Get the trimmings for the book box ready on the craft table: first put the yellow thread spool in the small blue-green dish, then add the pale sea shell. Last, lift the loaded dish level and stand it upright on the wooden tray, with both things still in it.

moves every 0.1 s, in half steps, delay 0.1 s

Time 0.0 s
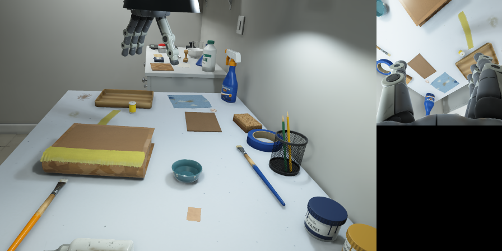C524 R478533463500600500421500561152t500408676i530590678m500590678r470590678e396430419

hold
Ri500503499r500503499
Ri500513494r500513494
Ri500520490r500520490
Ri500527483r500527483
Ri500521485r500521485
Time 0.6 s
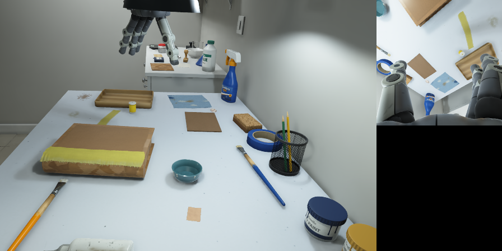C524 R478533463500600500421500561152t500407676i530611668m500590678r470611668e396430419

Ri500513490r500513490
Ri500507494r500507494
hold
Rt500501500i500501499m500499500r500501499
R495508507501516498500t500509500m500491500
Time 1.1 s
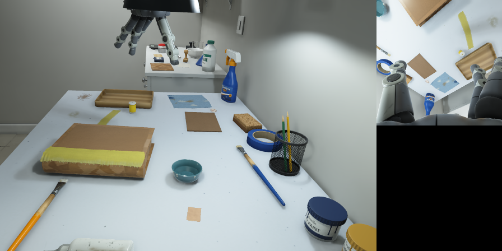C524 R478533463500600500421500561152t500407676i530625657m500590678r470625657e396430419

R486522516503540497500t500512500m500488500
R479530524504556495500t500511499m500489499
R478530526505562493500t500509499m500490499
R480530527505564493500t500507500m500489500
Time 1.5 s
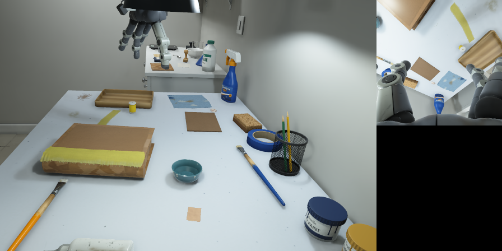C524 R475538467503600502445500583133t500420676i530625657m500576678r470625657e393429422

R481532525505562493500t500507500m500488500
R479534524503562492500t500507500m500488500
R478534526500562494500t500507500m500488500
R480532527500562494500t500508500m500488500
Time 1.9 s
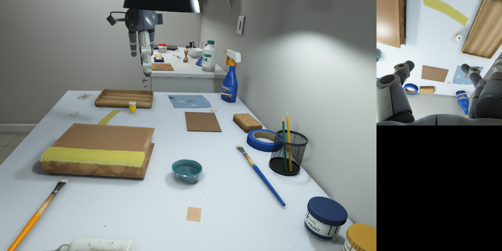C524 R470545472509600501490500600110t500428676i530625657m500562678r470625657e389430427

R481534525498562493500t500508499m500488500
R481534525498564493500t500509499m500488496
R481534525498562493500t500509500m500488491
R481534525498562493500t500510500m500487484
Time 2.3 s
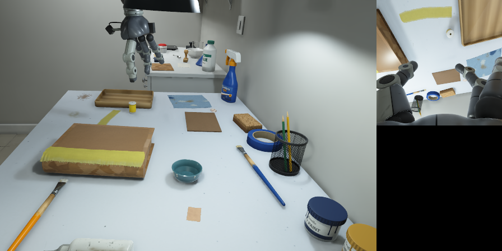C524 R466552478513599494538500592085t500437676i530625657m500546676r470625657e387433437

R481534523498562495500t500510500m500489486
R483534524497562497500t500510500m500496493
R484536522497562497500t500511493m500498497
R484538522497564497500t500512488m500499499
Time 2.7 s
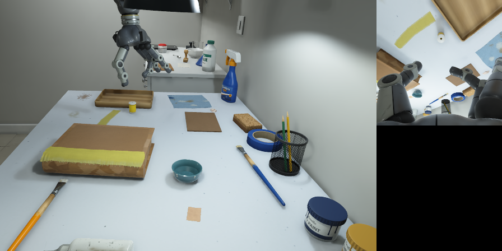C524 R462559482512598487573500569063t500447676i530625657m500533661r470625657e386437445

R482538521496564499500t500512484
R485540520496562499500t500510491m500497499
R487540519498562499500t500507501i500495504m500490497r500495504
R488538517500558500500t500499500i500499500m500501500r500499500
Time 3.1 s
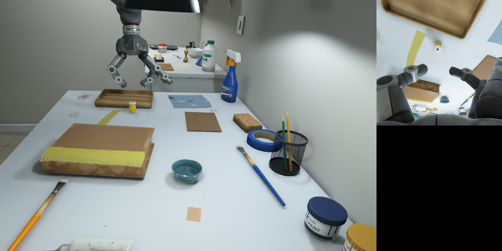C524 R458569487504598479598500520044t500464661i530625657m500531659r470625657e386448458

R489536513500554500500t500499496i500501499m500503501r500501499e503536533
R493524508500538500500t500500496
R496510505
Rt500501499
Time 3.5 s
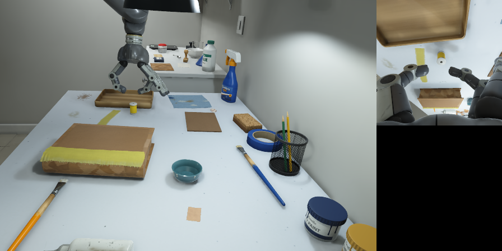C524 R456575490497598479599500486044t500465658i530625657m500532660r470625657e387453463

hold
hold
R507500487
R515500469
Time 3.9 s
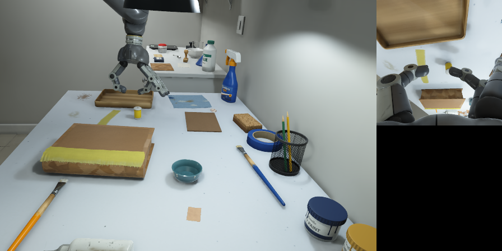C524 R456575490497598479599500487043t500465658i530625657m500532660r470625657e387453463

R524500455
R528502450
R525502454
R520500460
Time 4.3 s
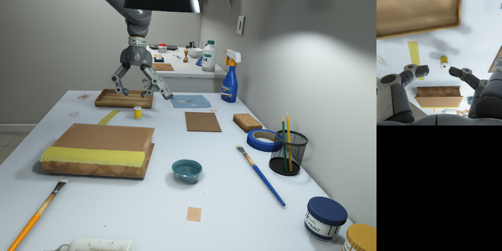C524 R461575481497598479599500487043t500465657i530625657m500532660r470625657e390452460

R513500475
hold
R501500498
hold
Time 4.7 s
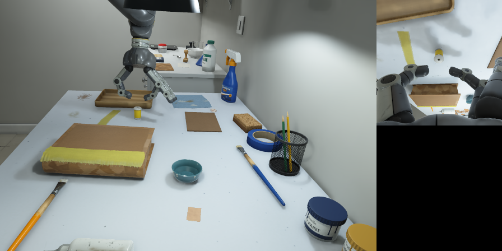C524 R464575476497598479599500487043t500465657i530625657m500532660r470625657e392451458

hold
R500510500
R500526500
R500540500
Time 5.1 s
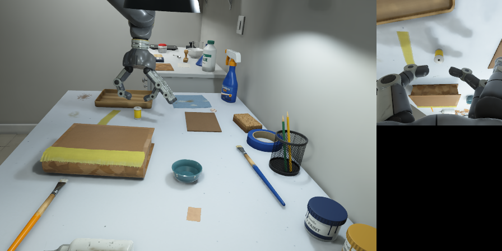C524 R464577476497598479599500487043t500465657i530625657m500532660r470625657e392451458

R500544500
R500540500
R501532498
R503520499
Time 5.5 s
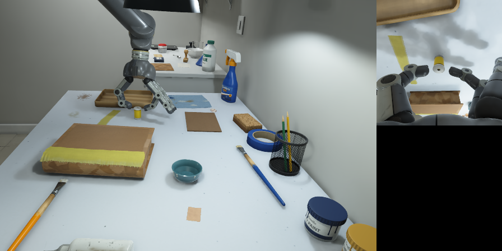C524 R464587476497598479599500487043t500465657i530625657m500532660r470625657e395457461

R500508500
hold
hold
Rt500502500m500499500
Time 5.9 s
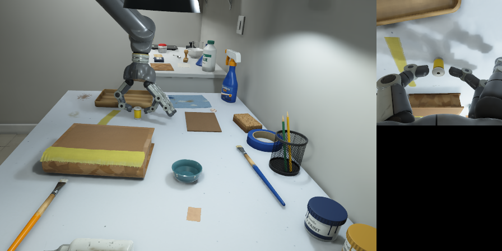C524 R464588476497598479599500487043t500465657i530625657m500532660r470625657e395457462

Rt500506500m500495500
hold
Rt500505500m500495500
Rt500503500m500495500
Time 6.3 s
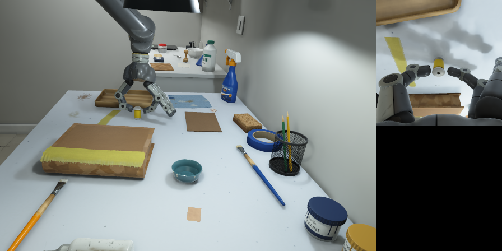C524 R464588476497598479599500487033t500471658i530625657m500527660r470625657e395457462

Rt500503500m500495500
Rt500503500m500495500
Rt500503500m500495500
Rt500504500m500495500
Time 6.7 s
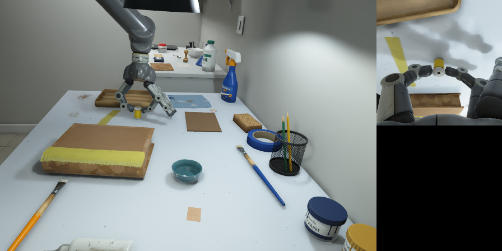C524 R464588476497598479599500487024t500474658i530625657m500521660r470625657e395457462

Rt500500499i500499501m500499499r500499501
Rt500501499i500495505m500496498r500495505
Rt500502498i500493506m500495497r500493506
Rt500504499i500493506m500494498r500493506
Ri500492506r500492506
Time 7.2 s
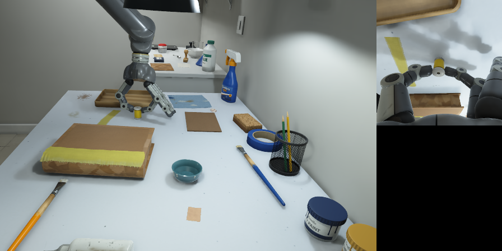C524 R464588476497598479599500487023t500474658i530619662m500520659r470619662e395457462

Rt500504499i500492506r500492506
Rt500504499i500492506m500496499r500492506
Ri500492505r500492505
Ri500493505m500495499r500493505
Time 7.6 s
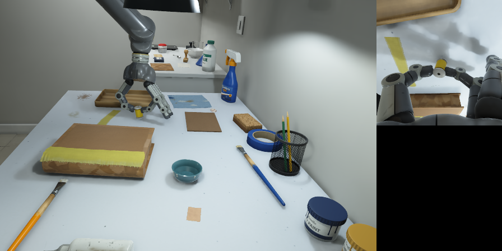C524 R464588476497598479599500487020t500476658i530611668m500519659r470611668e395457462

R501490498i500495503m500494498r500495503
R501474496
R506456489t500504499i500500499r500500499
R510440482i500498501r500499501
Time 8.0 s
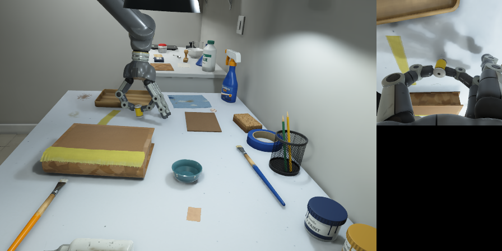C524 R464584475497598479599500487019t500476658i530604673m500518660r470604673e394454460

R518434466i500496502r500496502
R525436445i500495503r500496502
R534452427r500501499
R540472416i500497501r500499500
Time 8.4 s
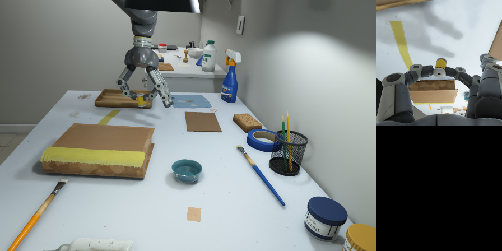C524 R469570466497598480599500487019t500476658i530600674m500518660r470601674e394447452

R544488411
R544494411
R542498409i500497501r500496502
R542500409
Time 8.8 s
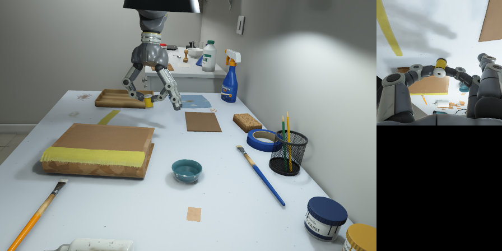C524 R477568449497598479599500487019t500476658i530597675m500518660r470600674e399445446

R542500409
R544500411
R544500411
R544500410
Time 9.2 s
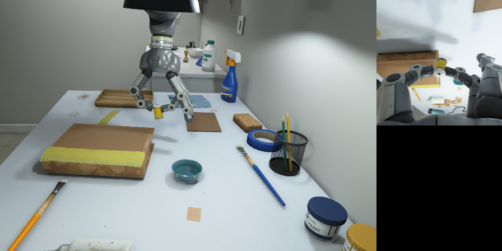C524 R488568426497598479599501487019t500476658i530595676m500518660r470597676e409447437

R542500409
R542500409
R544502411
R544506411
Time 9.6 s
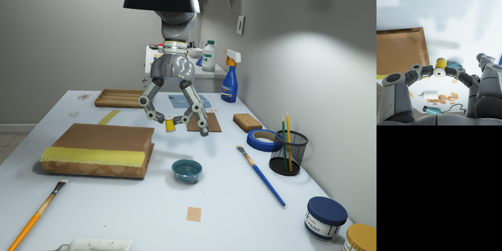C524 R496568409496598479599501487019t500476658i530595676m500518660r470597676e415449431

R539514418
R533522431
R524528449
R516528467
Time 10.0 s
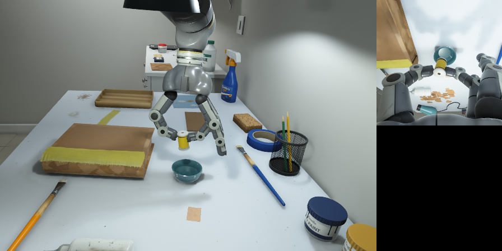C524 R505571391496598479599501487019t500476658i530595676m500518660r470596676e424454422

R508520482
hold
hold
hold
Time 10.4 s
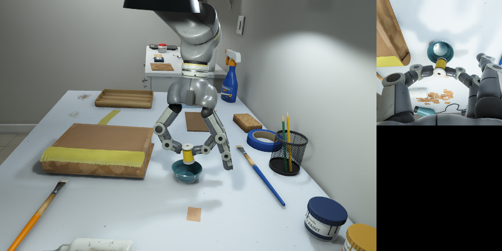C524 R508575386497598479599501487019t500476658i530595676m500519660r470596676e427457420

hold
R500514500
R500528500
R503536499
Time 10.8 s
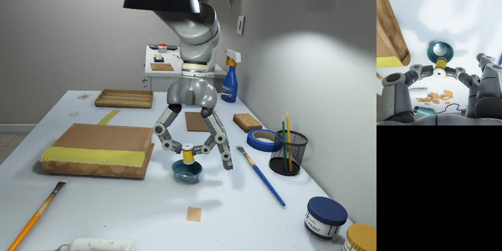C524 R508576387497598479599500487019t500476658i530595676m500519660r470596676e427458420

R503534499
R500530500
R500526500501500498500
R500520500
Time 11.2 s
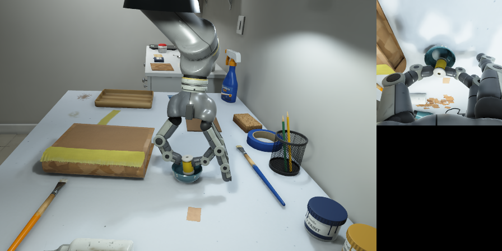C524 R508584386497598479599500487019t500476658i530595676m500519660r470596676e430462420

R501516498
hold
R500502500
Rt500503499m500495499r500499500
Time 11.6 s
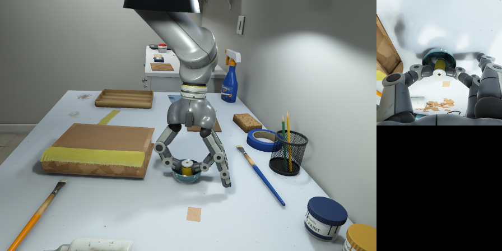C524 R508587386497598479599500487015t500478657i530595676m500516659r470596676e431463420

Rt500503499m500496499
Rt500502499m500497499
Rt500501500m500499500r500501500
Rt500499500m500501500
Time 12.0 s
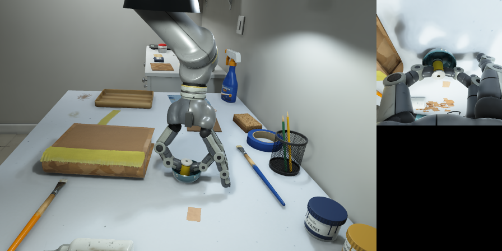C524 R508587386497598479599500487013t500479657i530595676m500515659r470595676e431463420

Rt500497500m500502499
Rt500496500m500504499
Rt500495500m500505499
Rt500488501i500514492m500512501r500514492
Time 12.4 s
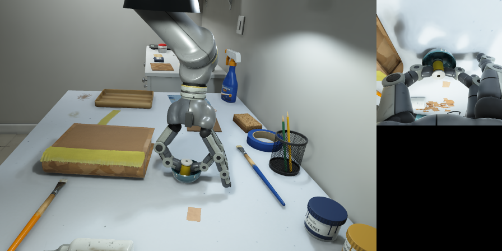C524 R508587386497598479599500487019t500476657i530595676m500518659r470596676e431463420

Rt500486501i500517491m500512501r500520487
Rt500487502i500517490m500511502r500520487
Rt500489502i500515490m500509501r500515489
Rt500498501i500514489m500504501r500510492
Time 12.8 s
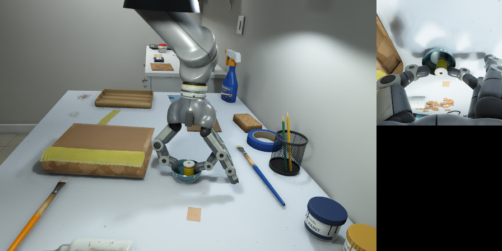C524 R508587386497598479599500487039t500466657i530613666m500529659r470617663e431463420

Rt500501501m500502501
Rt500502502i500503498m500494499r500501499
Rt500506501i500494505m500487496r500494505
Rt500510497m500483494r500493506
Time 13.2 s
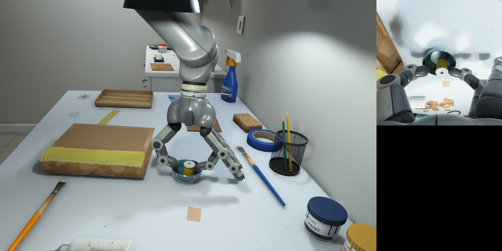C524 R508587386497598480599500487039t500466657i530624658m500528659r470623658e431463420

R500500500t500508498i500491507m500492498r500492506
R500492500t500498501i500505496m500511504r500506495
R500484500t500494503m500516506
R500478500r500507494
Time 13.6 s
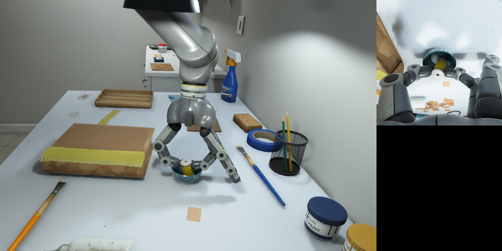C524 R508586386497598479599500487025t500472656i530613667m500520657r470618663e431463420

R500472500t500498500i500505496m500504501e492490506
R500468500i500505496
R500466500
R501468498
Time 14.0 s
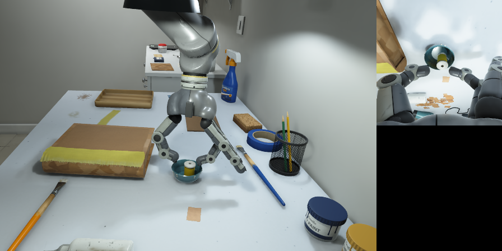C524 R508580387498598479599500487041t500467657i530623659m500532660r470624657e428459421

R500480500m500499500
hold
R500500500
hold
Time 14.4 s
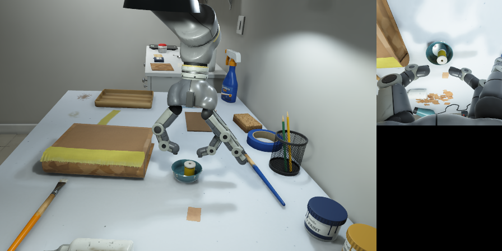C524 R508576386497598479599500487040t500467658i530625657m500531660r470624657e427458421

R499498502
R504488514500496500500
R508480532498490499500
R512480555498476499500
R517484574497462497500
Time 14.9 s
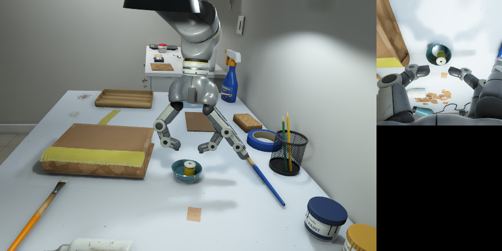C524 R509574390499598479600499490040t500467658i530625657m500531660r470624657e426457422

R520492588495448496500
R523496599495438496500
R524498602498436495500
R524500602498436495500
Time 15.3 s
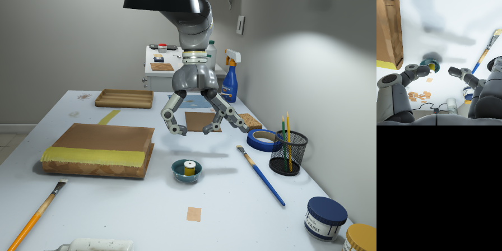C524 R514572411511597478594497534040t500467658i530625657m500531660r470625657e421454429

R524500602498434495500
R524500602498434493500
R524500600501434492500
R524500600501434492500
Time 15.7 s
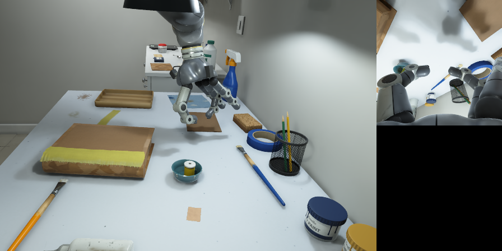C524 R519572431523596484571496571040t500467658i530625657m500531660r470625657e420454431

R524498600501434492500
R524500600502436494500
R525500598504436495500
R527500598505434493500
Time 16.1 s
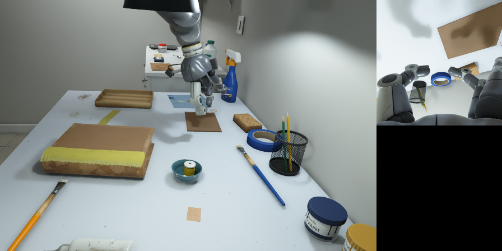C524 R525572456532595500521493598040t500467658i530625657m500531660r470625657e423457429

R527500598506434494500
R526500600506434496500
R529500599506434496500
R527502598508436496500
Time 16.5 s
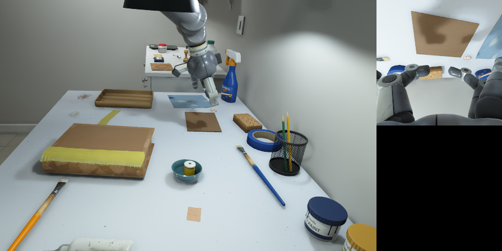C524 R531572479531593518470491595040t500467658i530625657m500531660r470625657e431466425

R524510589508444496500
R523520580507452498500
R520532571506460500500
R516546558504472499500
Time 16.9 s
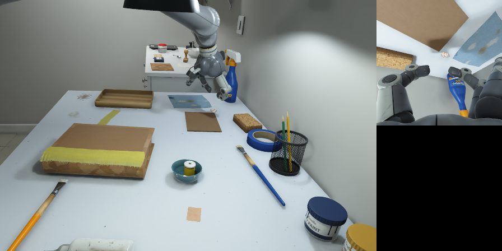C524 R535574499521592533435488575040t500467658i530625657m500531660r470625657e439488428

R511552542504484499500
R508548526
R506532513
R502514505501500498500
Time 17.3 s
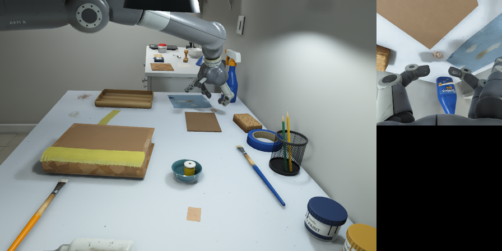C524 R537585506517591537427487567040t500467658i530625657m500531660r470625657e440506434

hold
hold
hold
R499514504
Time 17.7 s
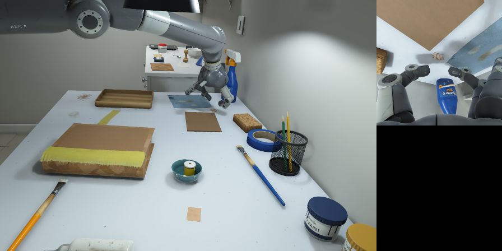C524 R537585507518591537427487567040t500467658i530625657m500531660r470625657e440505434

R497530503
R497538503
R499530502
R499524502
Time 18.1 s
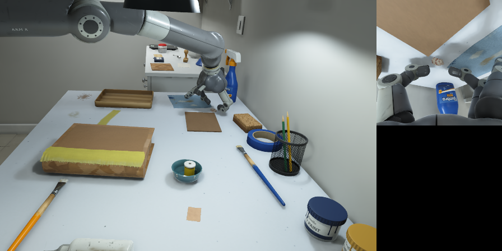C524 R537591507518591537427487567040t500467658i530625657m500531660r470625657e440510435

R500520500
hold
R497514501t500498502
hold
